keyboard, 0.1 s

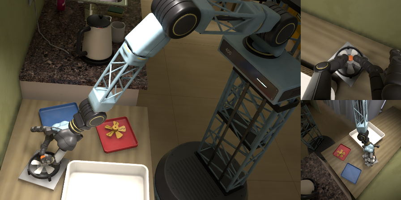R -243 1067 733, -61 76 -20, -40 -7 92, 12, tips 0 -19 176, 30 115 165, 0 16 179, -30 119 162. Camera 1974, 11 69 71, 99 -16 0

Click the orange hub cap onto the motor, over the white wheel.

> f1 x12
